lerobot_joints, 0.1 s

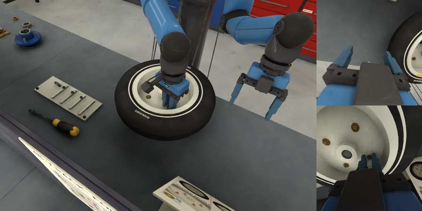R joints -46 39 53 0 -91 -123, 482 194 113, 0 0 -100, 20 98 0, 18. L joints 36 3 118 9 -109 -32, 415 421 183, 25 0 -97, 0 -100 0, 94. Torso joints 822. Base. Camera 881 382 638, -55 -32 -77, -53 85 3
{"right_j1.pos": -45.5, "right_j2.pos": 38.7, "right_j3.pos": 52.6, "right_j4.pos": 0.1, "right_j5.pos": -91.3, "right_j6.pos": -122.8, "right_grip.pos": 19, "left_j1.pos": 36.2, "left_j2.pos": 3.1, "left_j3.pos": 118.3, "left_j4.pos": 8.8, "left_j5.pos": -109.5, "left_j6.pos": -32.2, "left_grip.pos": 100, "t1.pos": 822.5, "forward.pos": 0.0, "left.pos": 0.0, "turn_left.pos": 0.0}

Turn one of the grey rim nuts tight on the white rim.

{"right_j1.pos": -45.5, "right_j2.pos": 38.9, "right_j3.pos": 52.4, "right_j4.pos": 0.1, "right_j5.pos": -91.3, "right_j6.pos": -139.3, "right_grip.pos": 0, "left_j1.pos": 36.2, "left_j2.pos": 3.1, "left_j3.pos": 118.3, "left_j4.pos": 8.8, "left_j5.pos": -109.5, "left_j6.pos": -32.2, "left_grip.pos": 100, "t1.pos": 822.5, "forward.pos": 0.0, "left.pos": 0.0, "turn_left.pos": 0.0}
